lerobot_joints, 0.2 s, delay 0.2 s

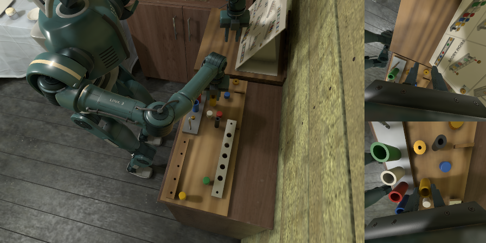R joints 79 7 -92 76 -100 84 -27, 474 30 72, 0 0 -100, 99 13 0, 29. L joints 93 49 -91 91 -88 91 -37, 505 268 181, 0 0 -100, 98 20 0, 32. Torso joints 399. Base. Camera 543 -554 917, -18 46 -87, 97 24 -7
{"right_j1.pos": 78.8, "right_j2.pos": 6.6, "right_j3.pos": -91.7, "right_j4.pos": 76.0, "right_j5.pos": -99.9, "right_j6.pos": 84.4, "right_j7.pos": -27.2, "right_grip.pos": 26, "left_j1.pos": 92.7, "left_j2.pos": 49.4, "left_j3.pos": -91.2, "left_j4.pos": 90.7, "left_j5.pos": -88.0, "left_j6.pos": 90.8, "left_j7.pos": -37.2, "left_grip.pos": 29, "t1.pos": 398.9, "forward.pos": 0.0, "left.pos": 0.0, "turn_left.pos": 0.0}

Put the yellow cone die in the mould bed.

{"right_j1.pos": 84.5, "right_j2.pos": 13.9, "right_j3.pos": -87.7, "right_j4.pos": 88.7, "right_j5.pos": -95.1, "right_j6.pos": 90.8, "right_j7.pos": -22.6, "right_grip.pos": 0, "left_j1.pos": 92.7, "left_j2.pos": 49.4, "left_j3.pos": -91.2, "left_j4.pos": 90.7, "left_j5.pos": -88.0, "left_j6.pos": 90.8, "left_j7.pos": -37.2, "left_grip.pos": 29, "t1.pos": 398.9, "forward.pos": -0.1, "left.pos": 0.0, "turn_left.pos": 0.0}
